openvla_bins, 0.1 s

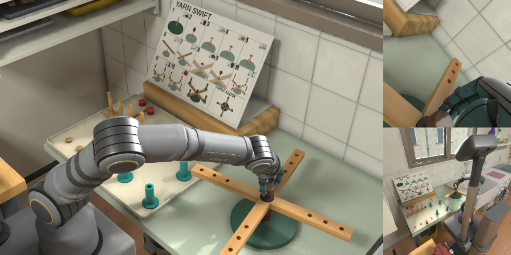R 192 150 1210, -1 80 60, 62 -47 63, 26, tips 11 19 104, 18 58 105, 3 58 105. Base. Camera 991, 0 -79 -61

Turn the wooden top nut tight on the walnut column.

128 128 128 128 151 145 37 128 128 128 128 128 128 128 128 128 128 128 128
